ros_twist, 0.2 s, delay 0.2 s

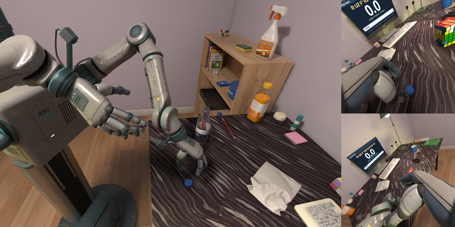R 427 -10 391, 46 73 -51, 72 -64 -27, 93, tips 15 -10 122, 21 103 119, 4 105 123, -13 105 119, -28 101 98. L 579 71 97, 2 -16 -99, -100 -9 -1, 46, tips 15 -17 122, 24 -78 123, 6 -79 123, -9 -31 79, -18 -32 71. Camera 614 -292 623, -24 76 -60, 95 32 2

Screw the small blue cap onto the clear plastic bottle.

right_twist: {linear: {x: 0.000, y: 0.000, z: 0.000}, angular: {x: 0.00, y: 0.00, z: 0.00}}
right_gripper: {position: 0.093}
right_thumb: {thumb_x: 0.000, thumb_y: 0.000, thumb_z: 0.000}
right_index: {index_x: 0.000, index_y: 0.000, index_z: 0.000}
right_middle: {middle_x: 0.000, middle_y: 0.000, middle_z: 0.000}
right_ring: {ring_x: 0.000, ring_y: 0.000, ring_z: 0.000}
right_little: {little_x: 0.000, little_y: 0.000, little_z: 0.000}
left_twist: {linear: {x: 0.000, y: -0.003, z: -0.088}, angular: {x: 0.21, y: 0.02, z: -0.02}}
left_gripper: {position: 0.046}
left_thumb: {thumb_x: 0.000, thumb_y: 0.000, thumb_z: 0.000}
left_index: {index_x: 0.000, index_y: 0.000, index_z: 0.000}
left_middle: {middle_x: 0.000, middle_y: 0.000, middle_z: 0.000}
left_ring: {ring_x: 0.000, ring_y: 0.000, ring_z: 0.000}
left_little: {little_x: 0.000, little_y: 0.000, little_z: 0.000}
